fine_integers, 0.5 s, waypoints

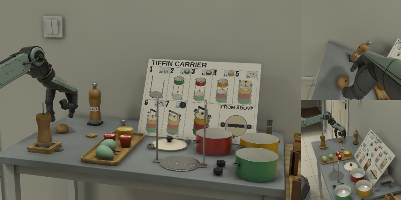R 648 -179 66, 0 0 -100, 87 -50 0, 38, tips 20 17 149, 19 95 150, 8 53 90, -13 48 80. Camera -801 -901 489, 94 25 -22, 26 -97 1
64800,-17856,6643,27175,15722,26,3838,1970,1652,14879,1933,9525,14995,832,5273,8964,-1327,4821,7961

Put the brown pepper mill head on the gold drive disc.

64804,-17925,2119,27171,15722,36,3832,1949,1591,14880,1935,9598,14995,834,5276,8934,-1325,4810,7956
